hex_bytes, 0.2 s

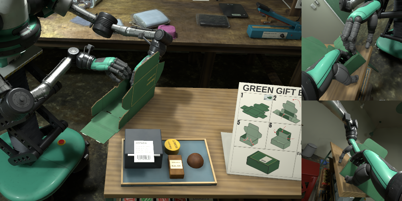R -71 766 1068, 69 71 -16, 68 -71 -19, 52, tips 15 14 124, 22 82 125, 4 80 126, -12 80 122, -28 82 109. L 3 791 1049, -2 100 -2, 66 3 75, 50, tips 15 -15 124, 21 -79 126, 4 -79 126, -13 -79 122, -27 -81 109. Base. Camera 1639, 4 64 77, 100 -6 0

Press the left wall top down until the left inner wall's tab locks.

8008008008008008009E28008008008008008008008008008008008008008008007FE8057F68008008007A6800800800800800800800800800800800800800800800800800800
